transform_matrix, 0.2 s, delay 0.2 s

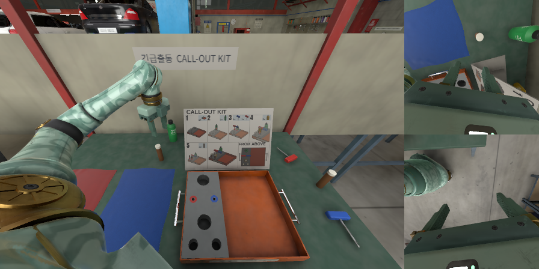R 354 -447 249, 0 0 -100, 72 -69 0, 110. L 419 444 232, -1 0 -100, 100 9 -1, 50. Base. Head 34 38. Camera 148 48 558, 65 44 -62, 56 -83 0
right matrix: 0.695 0.719 0.000 0.354 0.719 -0.695 -0.003 -0.447 -0.003 0.002 -1.000 0.249; gripper: 0.110
left matrix: -0.092 0.996 -0.006 0.419 0.996 0.092 0.003 0.444 0.003 -0.005 -1.000 0.232; gripper: 0.050
base: 0.000 0.000 0.000
head: 0.598 0.668

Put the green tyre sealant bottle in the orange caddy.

right matrix: 0.695 0.719 0.000 0.353 0.719 -0.695 -0.003 -0.447 -0.002 0.002 -1.000 0.249
left matrix: -0.136 0.991 -0.003 0.424 0.991 0.136 -0.017 0.448 -0.016 -0.005 -1.000 0.229; gripper: 0.085
head: 0.604 0.663
